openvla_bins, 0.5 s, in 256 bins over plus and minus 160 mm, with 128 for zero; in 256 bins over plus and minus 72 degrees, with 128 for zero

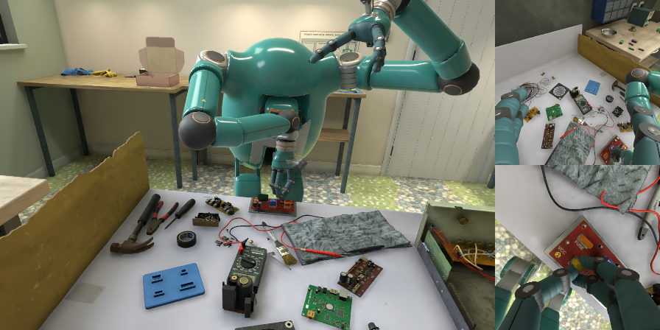R 111 96 970, -5 97 23, -73 12 -67, 0, tips 0 -6 144, 12 10 147, -12 -1 142. L 207 -226 650, -61 74 -30, -68 -29 68, 126, tips 0 75 145, 12 -74 147, -12 -74 147. Base. Camera 525, 2 -91 -41

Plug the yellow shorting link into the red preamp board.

128 133 131 128 128 128 0 128 131 125 128 133 133 128 128 128 128 128 128 128 128 128 255 128 128 128 128 128 128 128 128 128 128 128 128
